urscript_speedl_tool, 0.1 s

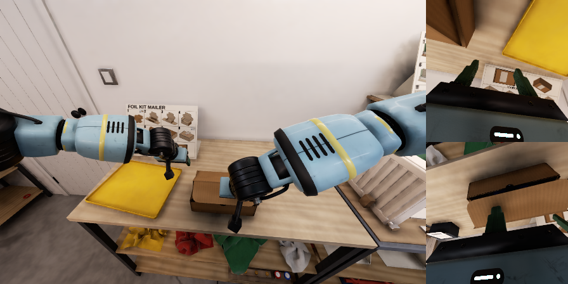R 77 405 281, 3 89 45, -100 -1 9, 0. L -149 430 456, 5 87 49, -100 1 9, 77. Base. Head 5 35. Camera 1403, 0 57 82, 100 0 0

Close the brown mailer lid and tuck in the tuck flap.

speedl(in_tool([0.020, 0.002, 0.016, 0.00, 0.00, 0.00]), a=5) # right
rq_move(255) # right
speedl(in_tool([-0.077, -0.172, 0.060, -0.06, 0.20, -0.02]), a=5) # left
rq_move(51) # left
set_base([0.000, 0.000, 0.00])
set_head([0.00, 0.00])
